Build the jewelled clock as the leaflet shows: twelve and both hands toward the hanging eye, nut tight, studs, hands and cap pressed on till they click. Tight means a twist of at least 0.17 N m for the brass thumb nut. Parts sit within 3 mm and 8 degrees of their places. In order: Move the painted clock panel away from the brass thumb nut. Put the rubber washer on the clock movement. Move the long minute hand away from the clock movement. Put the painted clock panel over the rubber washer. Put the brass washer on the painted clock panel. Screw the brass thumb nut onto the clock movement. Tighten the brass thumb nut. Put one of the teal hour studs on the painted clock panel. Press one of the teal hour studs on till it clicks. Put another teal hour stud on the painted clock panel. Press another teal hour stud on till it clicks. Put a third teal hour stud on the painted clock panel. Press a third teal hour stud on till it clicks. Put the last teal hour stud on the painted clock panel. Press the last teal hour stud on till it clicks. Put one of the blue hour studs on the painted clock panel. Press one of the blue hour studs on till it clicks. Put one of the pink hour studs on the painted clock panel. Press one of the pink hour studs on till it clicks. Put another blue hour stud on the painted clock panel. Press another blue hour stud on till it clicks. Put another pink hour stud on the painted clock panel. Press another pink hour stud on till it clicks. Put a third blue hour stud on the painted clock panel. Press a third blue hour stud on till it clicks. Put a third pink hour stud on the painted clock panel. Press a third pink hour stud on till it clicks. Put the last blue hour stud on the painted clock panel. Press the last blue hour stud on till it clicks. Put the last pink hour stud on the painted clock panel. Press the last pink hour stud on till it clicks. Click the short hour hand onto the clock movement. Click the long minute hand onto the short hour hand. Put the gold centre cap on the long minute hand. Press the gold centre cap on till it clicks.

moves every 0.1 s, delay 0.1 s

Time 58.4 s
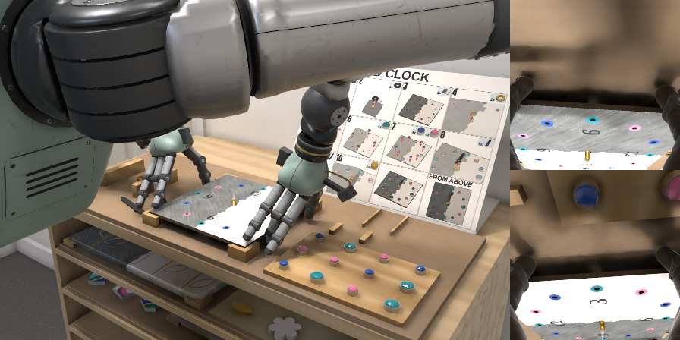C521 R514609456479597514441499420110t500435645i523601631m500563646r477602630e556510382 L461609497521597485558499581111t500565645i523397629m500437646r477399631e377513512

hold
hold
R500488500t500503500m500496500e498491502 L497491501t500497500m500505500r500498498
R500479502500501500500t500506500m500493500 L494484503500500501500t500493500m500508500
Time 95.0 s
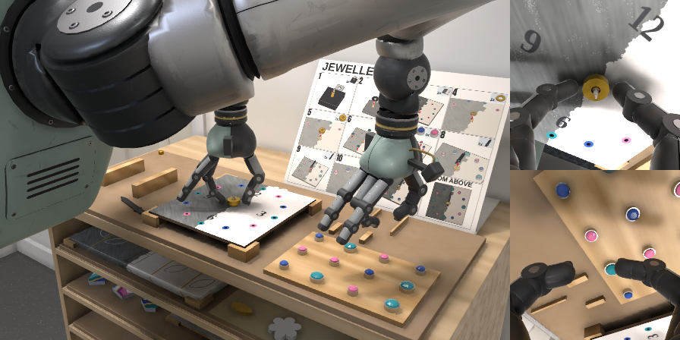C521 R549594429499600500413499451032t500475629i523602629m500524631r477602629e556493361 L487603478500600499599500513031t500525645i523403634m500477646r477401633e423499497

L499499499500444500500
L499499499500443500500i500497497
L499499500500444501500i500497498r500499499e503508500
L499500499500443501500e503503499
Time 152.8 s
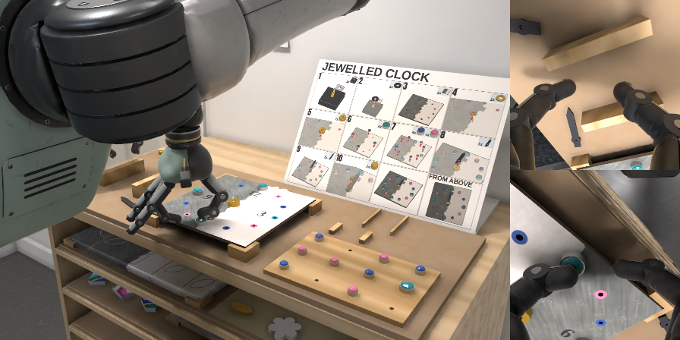C521 R469606455502600500402502478028t500477625i523601630m500523630r477602629e526503423 L424594522500600500587500549033t500526645i523399631m500475647r477398629e358494506

R502497496499498502500t500497509i500502498
R509496493500496502500t500497507
R521497486500492501500t500496505
R533500481500487501500
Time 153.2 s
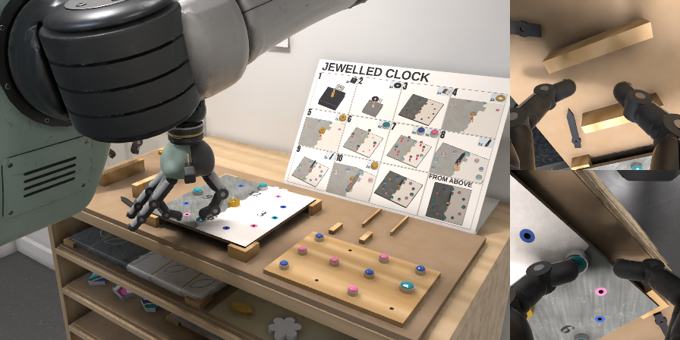C521 R472604453501600500404500472029t500476633i523601631m500523630r477602629e530500419 L423594522500600500587500549033t500526645i523399631m500475647r477398629e358494506

R543501476500482501500t500498499
R549500472500480500500t500501495e534494458
R552500470500478500500e532493453
R554500469500477500500e530494448
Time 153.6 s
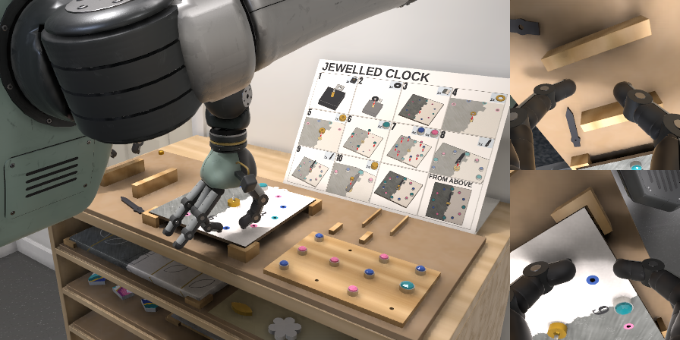C521 R493605442500600500417499445030t500475631i523601631m500523630r477602629e545498401 L424594522500600500587500549033t500526645i523399631m500475647r477398629e358494506

R555500469500477500500e527497445
R555500469500477500500e523499443
R555500469500477500500t500500499e517501445
R554500469500477499500e513502446
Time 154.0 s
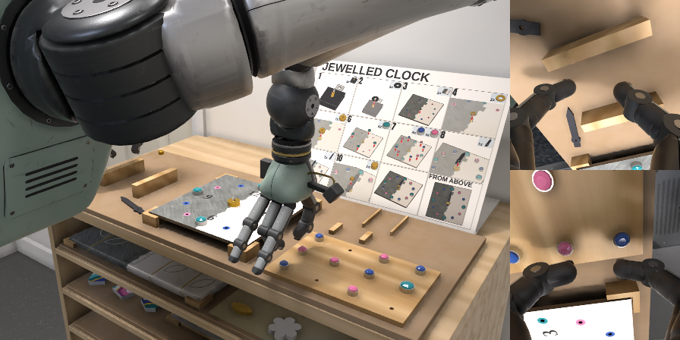C521 R518605429499600499441499420029t500476629i523601631m500523630r477602629e555497376 L424594522500600500587500549033t500526645i523399631m500475647r477398629e358494506

R554500470500476499500e511512446
R554501469500476499500e508516446
R550501470500478499500
R546500474500480499500
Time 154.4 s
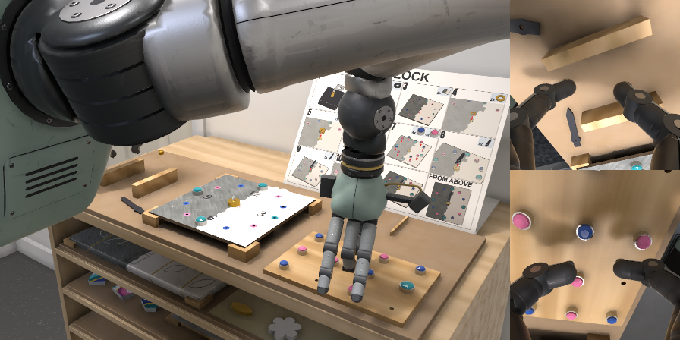C521 R541605416499600500472499404029t500476629i523601631m500523630r477602629e559502352 L424594522500600500587500549033t500526645i523399631m500475647r477398629e358494506

R538501479500484499500
R528501484500488499500
R514500491500493499500
R503500497
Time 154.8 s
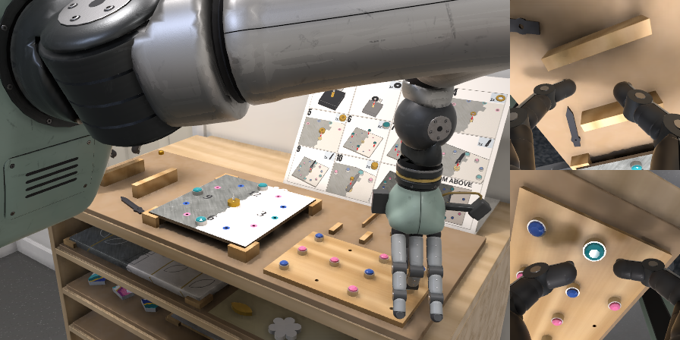C521 R554606410499600500490500401029t500476629i523601631m500523630r477602629e558505342 L424594522500600500587500549033t500526645i523399631m500475647r477398629e358494506

hold
R499499500
R499499500
hold
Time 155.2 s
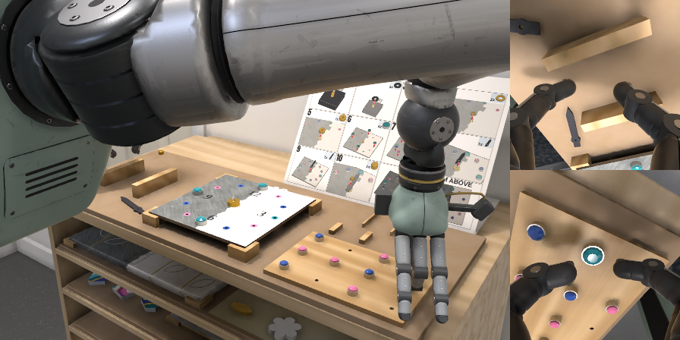C521 R554606410500600499490499401029t500476629i523601631m500523630r477602629e558505342 L424594522500600500587500549033t500526645i523399631m500475647r477398629e358494506

R499499500
R498499500
hold
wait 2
R499506500
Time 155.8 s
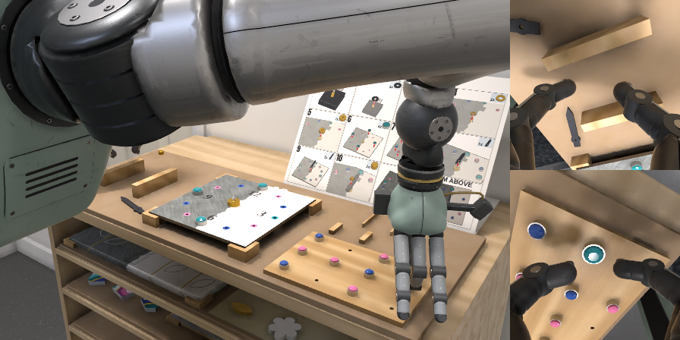C521 R554606410500600499490499401029t500476629i523601631m500523630r477602629e558505342 L424594522500600500587500549033t500526645i523399631m500475647r477398629e358494506

R499513500
R499515500
R499513500e502509504
R499507499500500500500e501508504
